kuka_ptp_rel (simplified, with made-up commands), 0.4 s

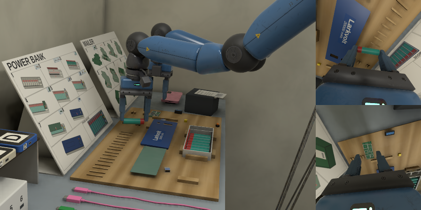R joints 5 23 82 0 -105 -92, 570 -258 83, 0 0 -100, -100 6 0, 46. L joints -24 37 56 0 -93 -47, 600 -20 68, 1 0 -100, 95 32 1, 64. Torso joints 733. Base. Camera 359 1089 435, 14 -95 -28, -98 -17 7

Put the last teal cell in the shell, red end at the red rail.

R: PTP_REL {A1 0.00, A2 0.05, A3 -0.13, A4 0.00, A5 0.06, A6 0.00}
L: PTP_REL {A1 -3.71, A2 -9.17, A3 15.65, A4 0.28, A5 -6.74, A6 49.15}
L: GRIP(60.2)
